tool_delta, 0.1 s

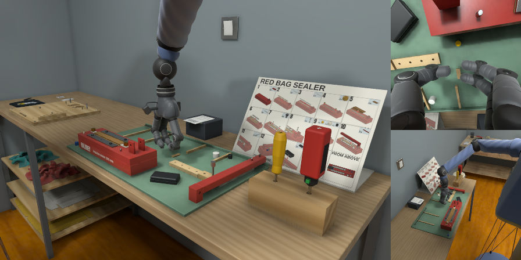R -91 357 924, 2 100 -5, -55 5 83, 19, tips 0 -22 158, 15 20 160, -15 20 160. Camera 406, 0 30 95, 100 0 0

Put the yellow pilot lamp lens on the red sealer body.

R510500508500500500499t500500500i500500500m500500500
